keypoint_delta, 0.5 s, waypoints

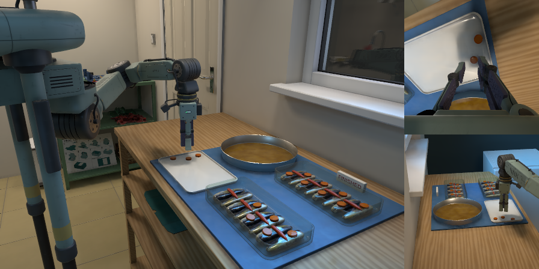R -47 375 959, 0 100 0, -14 0 99, 27. Base. Camera 451, 0 34 94, 100 0 0

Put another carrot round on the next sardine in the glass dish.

R497508506498500500498500500 B500500500
